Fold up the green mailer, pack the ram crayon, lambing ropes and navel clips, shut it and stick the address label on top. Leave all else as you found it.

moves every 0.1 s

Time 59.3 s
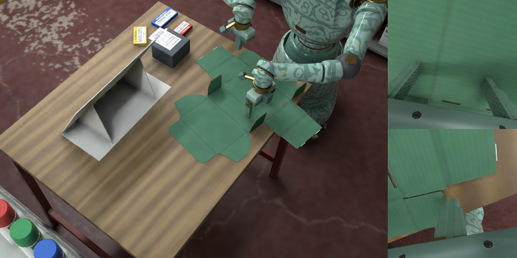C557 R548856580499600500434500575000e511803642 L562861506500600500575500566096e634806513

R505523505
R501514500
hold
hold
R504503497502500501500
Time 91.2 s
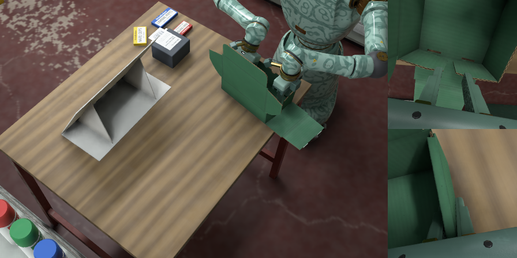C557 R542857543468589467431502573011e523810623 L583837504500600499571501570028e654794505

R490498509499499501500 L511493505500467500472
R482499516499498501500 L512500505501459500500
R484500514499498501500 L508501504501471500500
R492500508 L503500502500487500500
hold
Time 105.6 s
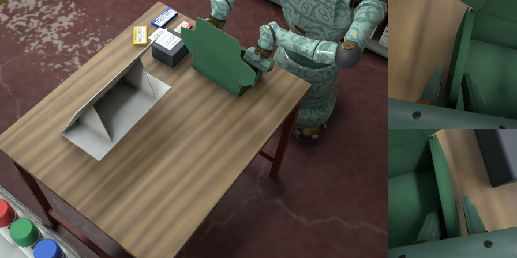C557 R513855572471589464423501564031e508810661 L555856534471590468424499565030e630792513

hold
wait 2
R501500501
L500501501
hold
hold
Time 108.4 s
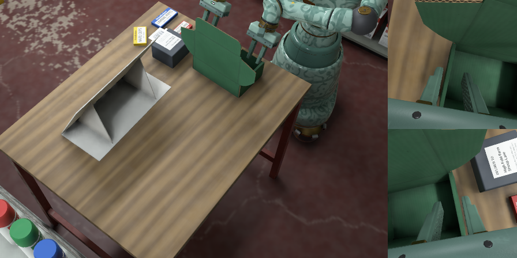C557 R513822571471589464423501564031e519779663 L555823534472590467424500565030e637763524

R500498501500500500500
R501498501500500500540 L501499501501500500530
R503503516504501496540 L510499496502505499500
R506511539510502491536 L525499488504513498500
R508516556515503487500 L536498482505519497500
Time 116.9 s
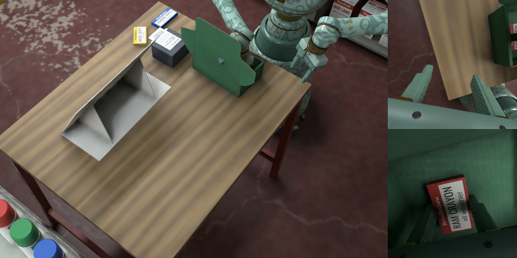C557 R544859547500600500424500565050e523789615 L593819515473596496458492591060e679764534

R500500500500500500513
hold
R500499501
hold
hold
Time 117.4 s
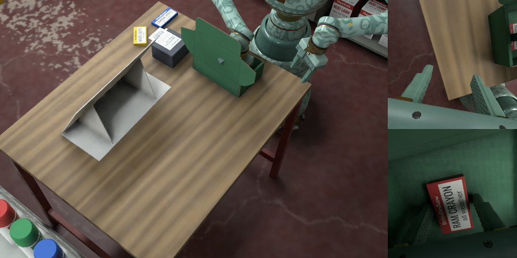C557 R544859547500600500424500565063e523789615 L593819515473596496458492591060e679764534

hold
R500479500
R500458500
R498448502
R494452507501500499500
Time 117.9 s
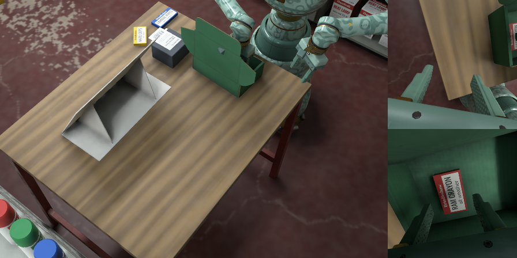C557 R543843547500600500424500565063e518783615 L593819515473596496458492591060e679764534

R481467523
R467484539502499499500
R458495549503499498500
R457499551503499498500
R457500551503499498500
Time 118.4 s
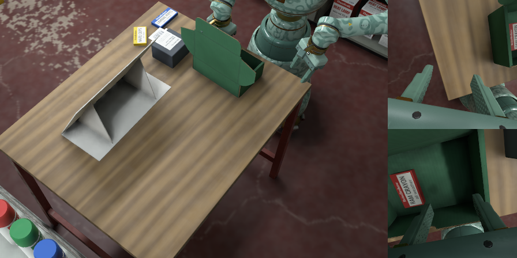C557 R525836568502600502423500564063e496779631 L593819515473596496458492591060e679764534

R458500551503499498500
R457500552503499498500
R457500552503499498500e475500553
R457499551503499498500e480500554
R457499551503499499500
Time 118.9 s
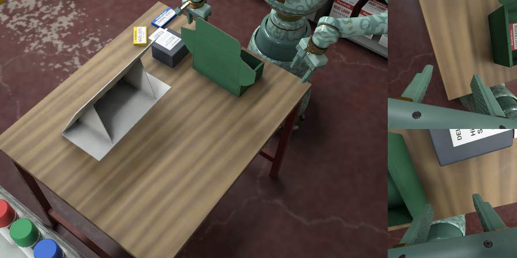C557 R502836594505600506422500563063e481778658 L593819515473596496458492591060e679764534

R458500551503499499500
R457500552503499498500
R457500552
R458499551502499499500
R458499551503498499500
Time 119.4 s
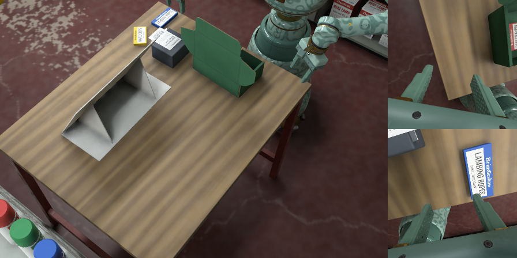C557 R480836621507599509421500561063e477775685 L593819515473596496458492591060e679764534

R460499547
R475500529501500499500
R491500512501500499500
hold
hold
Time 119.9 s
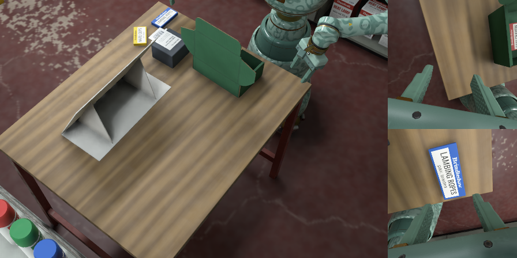C557 R471836631509599511420500560063e478772696 L593819515473596496458492591060e679764534

hold
hold
R497519496496500503519
R494537492492500506500
R495544493492500506500
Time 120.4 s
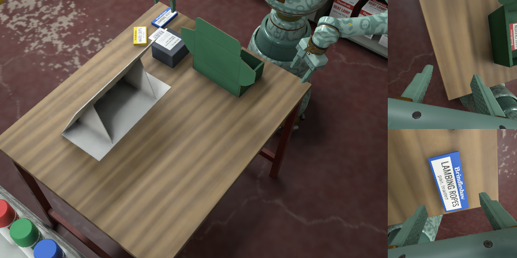C557 R469846629504600504420500560082e479775696 L593819515473596496458492591060e679764534

R496539495494500505500
R498534498
R500527499498500502500
R500516500
hold
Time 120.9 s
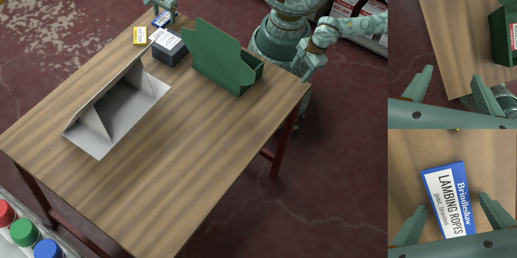C557 R468860628500600500420500560082e480781695 L593819515473596496458492591060e679764534

hold
hold
R501500500500500500469
hold
hold
hold
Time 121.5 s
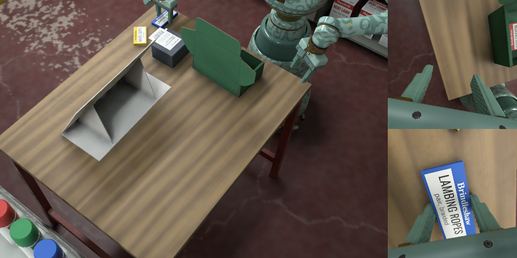C557 R469860627500600500420500560054e480782695 L593819515473596496458492591060e679764534

hold
hold
R500476500
R500452499
R505442494
R512446486
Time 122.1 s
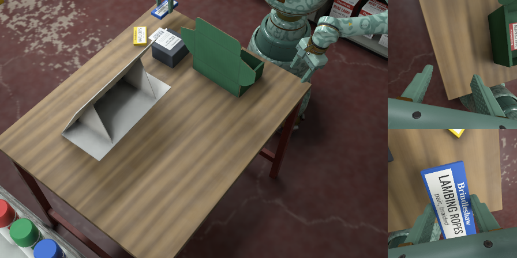C557 R470842626499600500420500560054e479776697 L593819515473596496458492591060e679764534

R524462471500501499500
R535479458
R541492452500501500500
R542496450500501500500
R542499451500502500500
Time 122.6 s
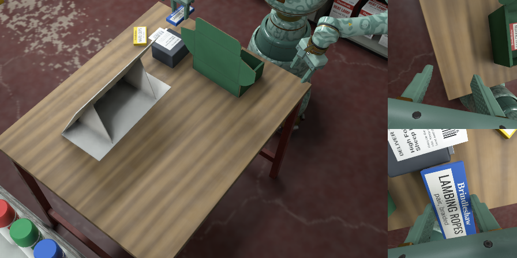C557 R489834604500600500422500562054e477776678 L593819515473596496458492591060e679764534

R543499450
R543499450
R543499451499501500500
R543499451
R542499451499501500500
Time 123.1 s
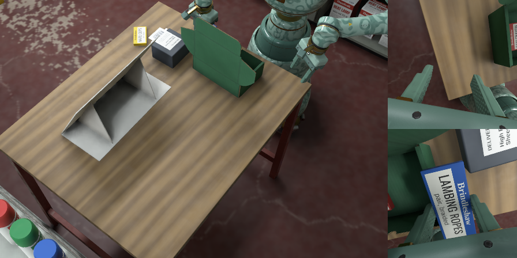C557 R512834578500600501423500564054e485778648 L593819515473596496458492591060e679764534

R541499450499501500500
R540503453499502501500
R529519467
R516536482
R505546494
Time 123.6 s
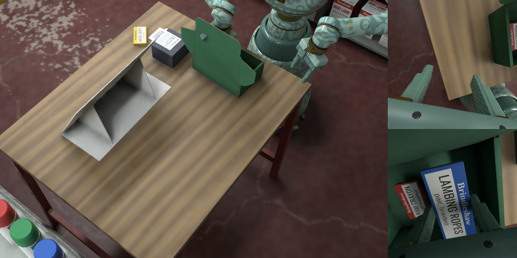C557 R527844560500600501424499565054e501782627 L593819515473596496458492591060e679764534

R501546499
R500539501
R499529502
R499516502
hold
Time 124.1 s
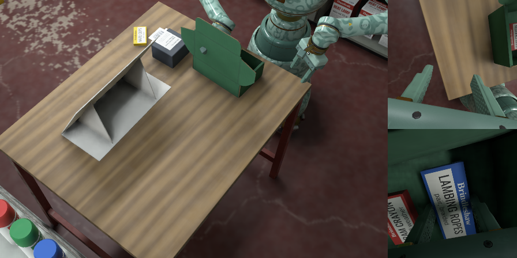C557 R527859560500600500424500565054e505792628 L593819515473596496458492591060e679764534

hold
hold
R500500500500500500513
hold
hold
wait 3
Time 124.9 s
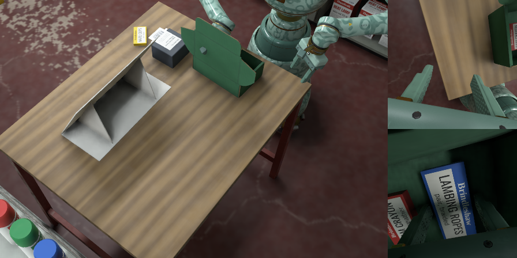C557 R527859560500600500424500565067e505792628 L593819515473596496458492591060e679764534

R500478500
R499457500
R498447502500499500500
R494451508501498499500
R481463523502493499500
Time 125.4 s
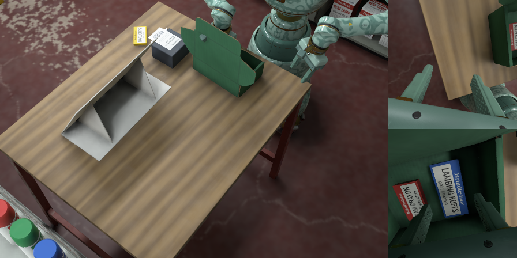C557 R526841561500600500423500564067e500782628 L593819515473596496458492591060e679764534

R467478539503488499500
R458488549503485499500
R456492550503485499500e470498550
R454494547504484499500e476500548
R450496544504484499500
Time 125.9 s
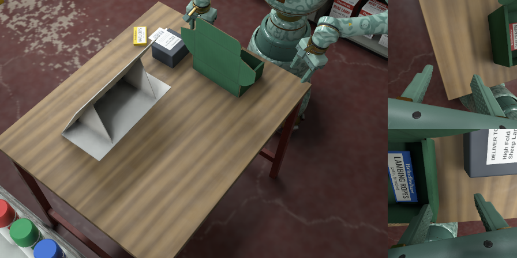C557 R506833583501600504410499543067e484778650 L593819515473596496458492591060e679764534

R445498539504484499500
R442500533504484499500
R440501526504485499500
R438503521503486499500
R437505516503486499500
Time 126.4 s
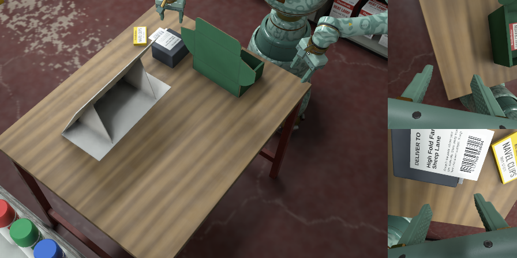C557 R475833599501600509401499516067e479778666 L593819515473596496458492591060e679764534

R435505513503486500500
R435505511503486500500
R440505509502487500500
R462503506501492500500
R487501502501497501500
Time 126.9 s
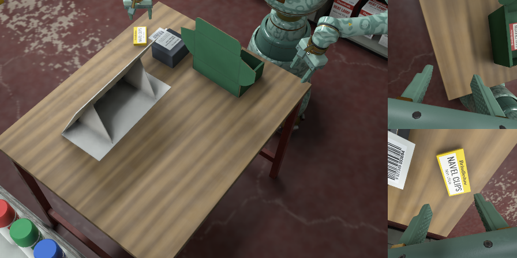C557 R445836604501599514400502494067e481779659 L593819515473596496458492591060e679764534

R498499500
R500499500
R500503500499500501515
R499520496494500500500
R497536493490500500500
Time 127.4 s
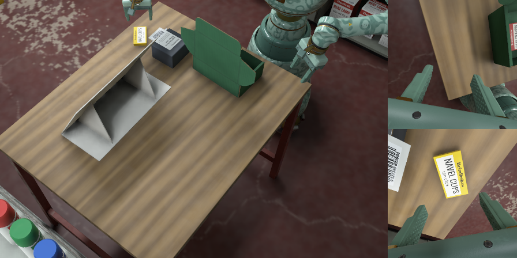C557 R444839603499599511400500494082e481780660 L593819515473596496458492591060e679764534

R497542493491499500500
R498539494493499500500
R500534496
R500529499498500500500
R500517500
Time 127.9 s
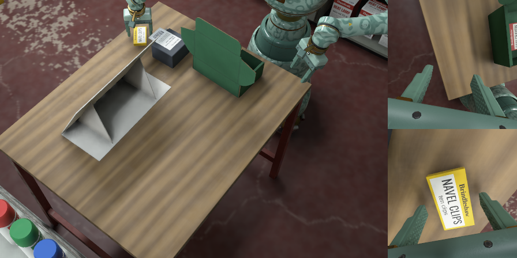C557 R443859600500600501400500493082e485789658 L593819515473596496458492591060e679764534

R500506501
hold
hold
R500499500500500500469
hold
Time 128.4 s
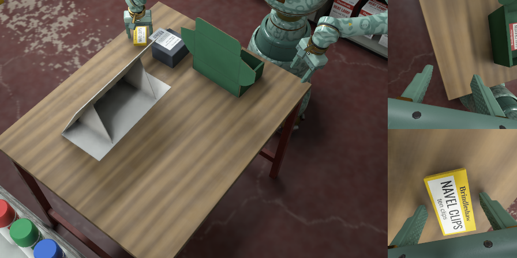C557 R443860601500600500400500493073e485790657 L593819515473596496458492591060e679764534

hold
hold
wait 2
R501477500
R501455500
R505444499500502500500
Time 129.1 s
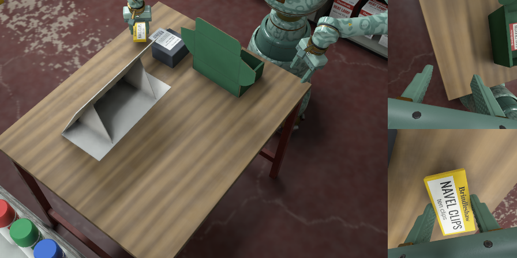C557 R443851600500600500400500493054e483787660 L593819515473596496458492591060e679764534

R513447498500503500500
R529458496500506500500
R545470494500510500500
R556483494500512499500
R560490493500513499500
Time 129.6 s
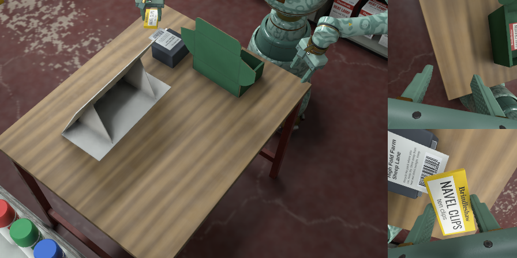C557 R461832598499600500400499506054e479780668 L593819515473596496458492591060e679764534

R561494490500513499500
R560494488500513499500
R560496483500514499500
R560498478500515500500
R556499472500515500500
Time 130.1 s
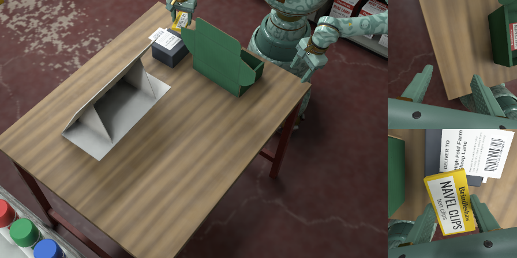C557 R492830590499600500405499531054e480779662 L593819515473596496458492591060e679764534

R552501468500515499500
R548503463500515499500
R545504459500514500500
R542505456499514500500
R540508457499514500500
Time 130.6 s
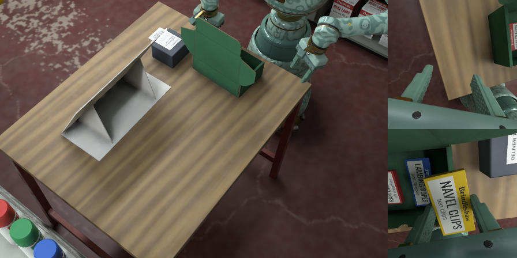C557 R517832571500600501417499555054e491778638 L593819515473596496458492591060e679764534

R532518466499511500500
R522530476499508500500
R511539489
R503540497499501500500
R499535501
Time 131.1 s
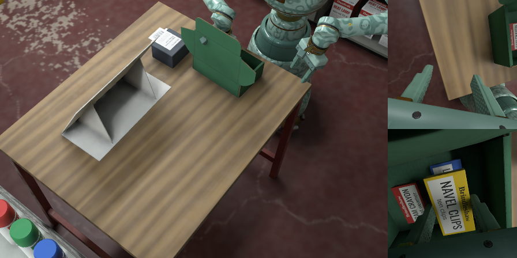C557 R527848560500600501424500565054e503786627 L593819515473596496458492591060e679764534

R499527501
R499514501
R500505501
hold
hold
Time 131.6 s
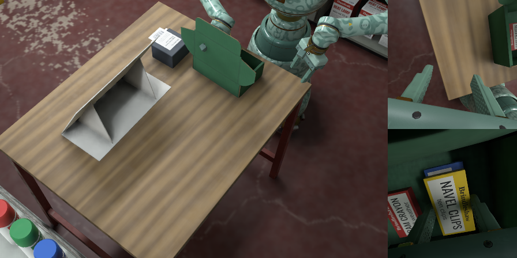C557 R527855560500600500424500565054e504790628 L593819515473596496458492591060e679764534

R500500500500500500513
hold
hold
R500499501
hold
hold
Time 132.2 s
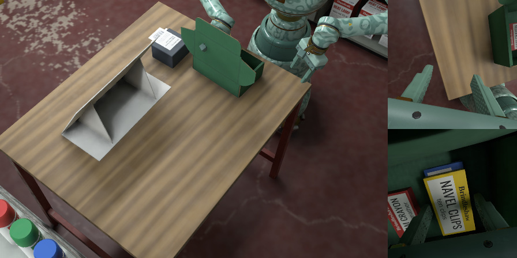C557 R527855560500600500424500565067e504790628 L593819515473596496458492591060e679764534

hold
R500479500 L491497497500509505500
R499458501499499500500 L481495494500518510500
R494449505498495500500 L477494493500521512500
R488452511497488499500 L477494493500521512500
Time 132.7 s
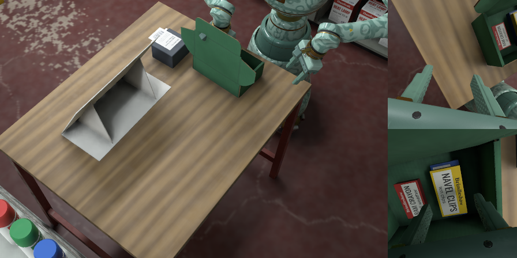C557 R525839561500600498421501561067e500783629 L586817512461592504482488598060e677766533

R478458521495478497500 L478494493499521512500
R470465529493469496500 L478494493499522512500
R466469534492465496500e470501550 L478493494499522512500
R466470534491464496500 L478493494500522512500
R467472531491464496500 L479494494500521512500
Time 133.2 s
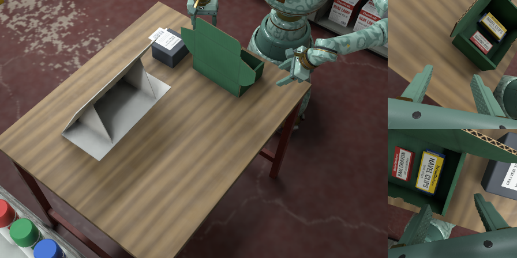C557 R510821576511598486401512508067e484780650 L574814508447582523525489596060e668771531

R466472525489464496500 L479494493499521512500
R468474513486466496500 L480494494499521512500
R469476501483468495500 L479494495500521512500
R472479488481470495500 L478498497500520511500
R474481479479471495500 L477504500499517509500
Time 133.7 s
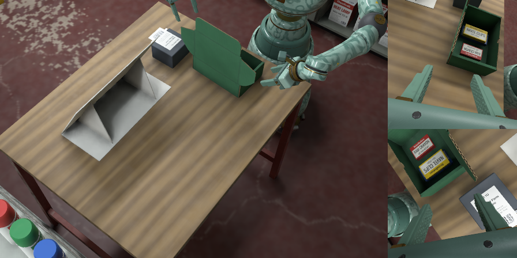C557 R493809577531590470416512448067e480781664 L563812506444570544560498580060e650776530

R479486474478472495500 L480510505499510506500
R484493472479475496500 L484514510
R498508476486485498500 L487515512
R511521481494494499500 L488516512500500500500
R517528485 L487516512e493505502
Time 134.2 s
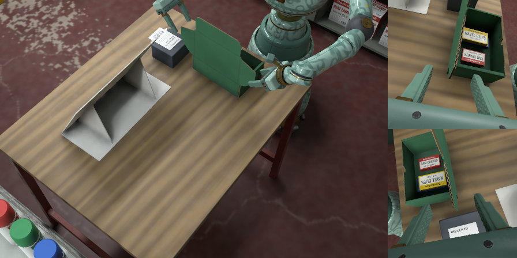C557 R491812565547579460436500423067e485787654 L554820511444568547565500576060e641780532

R517527487 L488515511
R511517492 L493509507
hold
hold
L500499500
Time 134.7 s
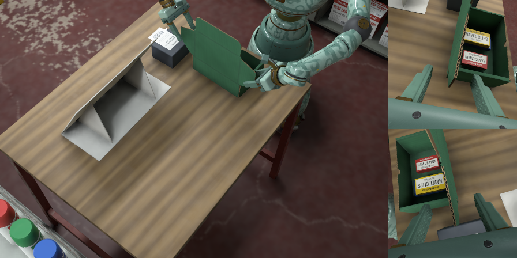C557 R494818562547579460435500424067e488791652 L552823513444568547565500576060e639781532

hold
hold
R501500500500500500460 L500499501500500500460
R501499500500500500460 L500499501500500500460
R500499500500500500460 L501500501500500500460
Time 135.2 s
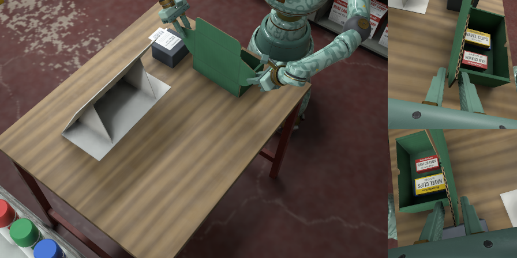C557 R494818562547579460435500424012e488791652 L552823513444568547565500576012e639781532

R500499501500500500474 L501500500500500500478
hold
hold
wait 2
R503500503499511501500e499509513 L503500504499489500500
R506500505499521501500 L506500508499478500500
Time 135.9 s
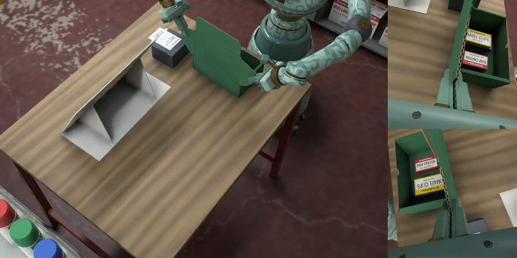C557 R494818562544579457431500428002e488792654 L552823513442568544560500580002e643782532

R509500507499526501500 L508500511499474501500
R510500506499526500500 L506500511499474501500
R509500505499526500500 L504500511500474501500
R510500504499526500500 L504501512500474500500
R510500503499527500500 L503501512500474500500
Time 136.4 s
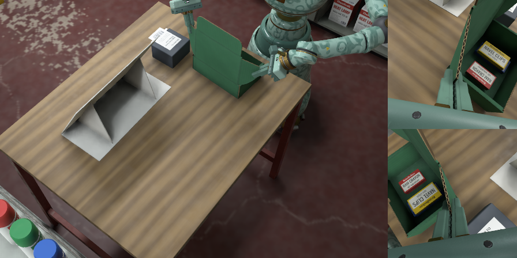C557 R499818565519578440405498468002e487798667 L554823519426567510516503599002e665781533

R510500503499526500500e504509504 L502501512500475500500
R509500502499526500500 L501501513501475500500
R510500500499526500500 L500502512501475500500
R510500499499526500500 L498502511500475501500
R509500499499525500500 L496502510500475501500
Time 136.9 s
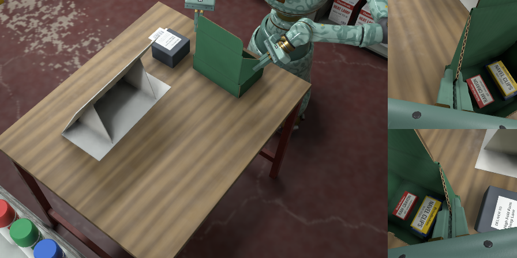C557 R504818566488576437401498516002e490802665 L555824526428565475469503595002e667785535

R509500498499525500500 L494502510501474501500
R509500497499526500500 L493502509501474501500
R508500496498525500500 L493502508501475501500
R508500495498525500500 L493502507500475501500
R508500496497524501500 L493502507500476502500
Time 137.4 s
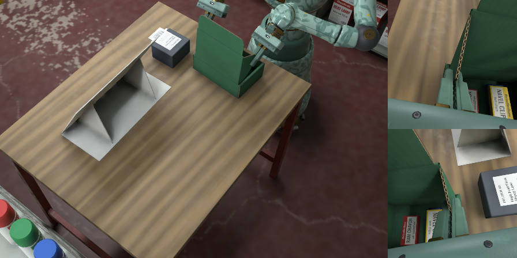C557 R509818565460575447420500560002e499807651 L552824531446563444429500570002e650798538

R509502498495520503500 L495504507498479504500e468522516
R509507505490510508500 L501509507491490508500e493516512
R510512512485500514500 L508514507484500512500e516511507
R511515515482495518500 L511517508481504514500e525510506
R510517515482496518500 L510518508480503514500e519512508
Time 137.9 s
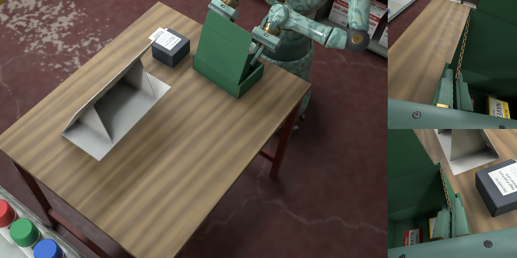C557 R514823568442554439429503570002e502812655 L553828535444539427419496559002e649806544

R509518513482498518500 L508519507480502514500
R508518511483499516500 L507518506482501513500
R506512507489499510500 L505511504488500508500
L502504502
hold
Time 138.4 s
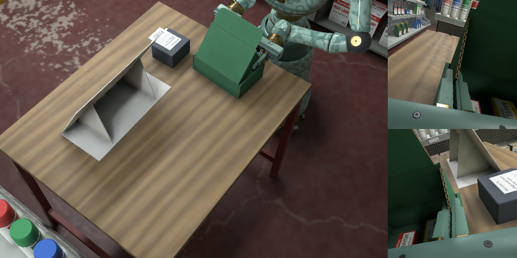C557 R517829572435524428426503568002e501815663 L556835537438508422422496562002e653812549

hold
R500500501500500500540
R500500501500500500540
R500500501499500500540
R500499500499500500519
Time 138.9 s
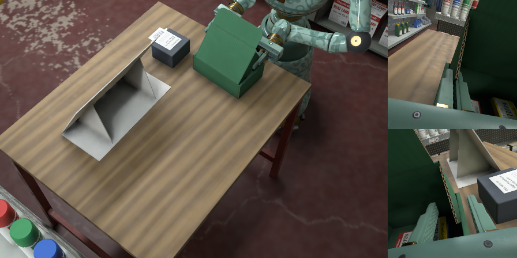C557 R517829572435524428426503568051e501815663 L556835537438509422422496562002e653812549

hold
hold
R507496508502500500500
R520490523504498500500e505508510
R517483526511494500500e495499512 L500500500
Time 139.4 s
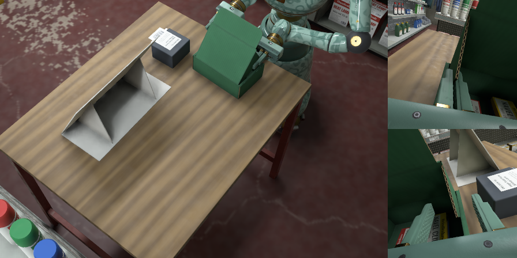C557 R521827577436526428426502567060e502817665 L556835537438509422422497562002e653812549

R497477516524487500500e476478508
R482473506533481500500e463459503
R478472503536478500500e461450499
R478471504536478499500e465446495
R478470506536478499500e471444492
